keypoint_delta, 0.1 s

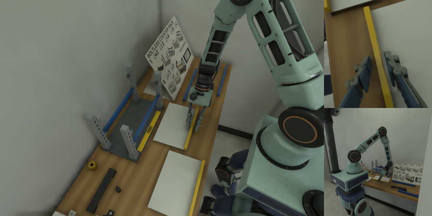R 127 725 462, -17 87 -47, -94 0 34, 28. Base. Camera 1564, -2 79 62, 100 3 0

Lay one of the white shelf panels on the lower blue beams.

R500501500474500510526500490 B500500500
